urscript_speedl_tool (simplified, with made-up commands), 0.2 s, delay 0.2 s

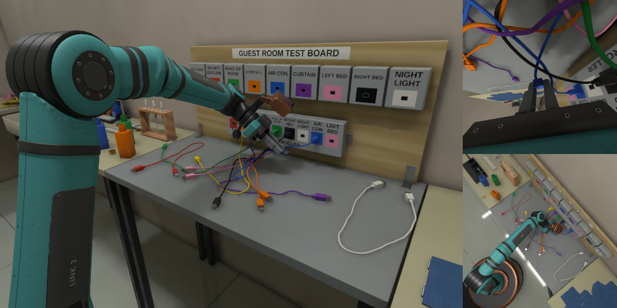R 134 351 847, 68 68 -28, 39 0 92, 16. Camera 446, -2 39 92, 100 5 0

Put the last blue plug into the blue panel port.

speedl(in_tool([0.000, -0.001, -0.002, 0.00, 0.00, 0.00]), a=5)
rq_move(255)
